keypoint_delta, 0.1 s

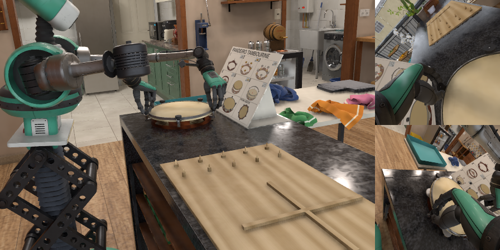R -195 377 1437, 3 100 3, 57 -4 82, 16, tips 15 31 124, 23 61 125, 6 64 125, -10 43 56, -22 42 51. L 84 374 1432, 1 100 -3, -47 3 88, 21, tips 17 -29 124, 24 -65 125, 6 -65 125, -10 -43 56, -22 -42 50. Base. Camera 444, -2 30 95, 100 6 0

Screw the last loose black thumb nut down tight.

R500500500508499512491500488t501514496i499493498m500493497r500499500l500500500 L496500499485502496523500503t499506500i499493500m500494500r500502502l500501502
